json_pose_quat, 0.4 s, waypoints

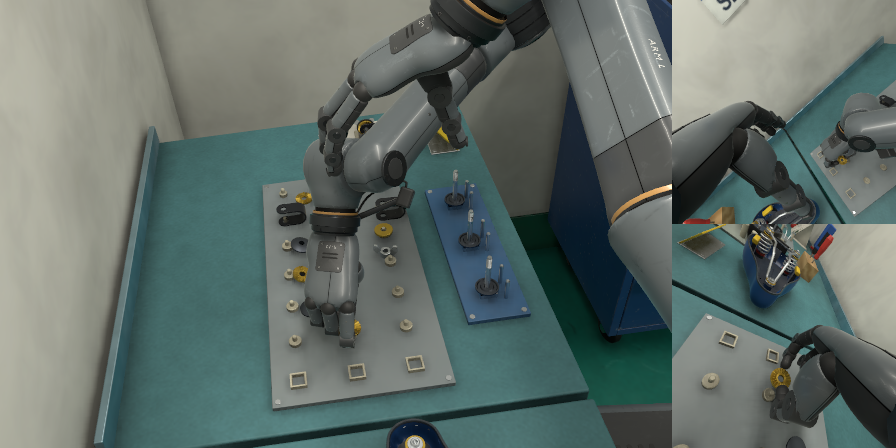R 571 46 34, 0 2 -100, 19 98 2, 12, tips 18 26 107, 26 65 109, 6 44 65, -13 41 58. L 498 92 368, 0 0 -100, -100 0 0, 96, tips 17 13 122, 29 -106 123, 6 -107 125, -18 -107 121. Camera 516 642 753, 7 -75 -66, -100 -1 -8
{"right": {"position": [0.571, 0.046, 0.034], "rotation": [0.001, -0.094, -0.996, -0.009], "gripper": 0.012, "thumb": [0.018, 0.026, 0.107], "index": [0.026, 0.065, 0.109], "middle": [0.006, 0.044, 0.065], "ring": [-0.013, 0.041, 0.058]}, "left": {"position": [0.498, 0.092, 0.368], "rotation": [0.001, 0.707, -0.707, 0.000], "gripper": 0.096, "thumb": [0.017, 0.013, 0.122], "index": [0.029, -0.106, 0.123], "middle": [0.006, -0.107, 0.125], "ring": [-0.018, -0.107, 0.121]}}

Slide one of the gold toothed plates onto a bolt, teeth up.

{"right": {"position": [0.425, -0.021, 0.079], "rotation": [0.005, -0.040, -0.999, -0.010], "gripper": 0.009, "thumb": [0.017, 0.027, 0.107], "index": [0.025, 0.062, 0.107], "ring": [-0.013, 0.041, 0.059]}, "left": {"position": [0.497, 0.091, 0.369], "rotation": [0.000, 0.707, -0.707, 0.000]}}
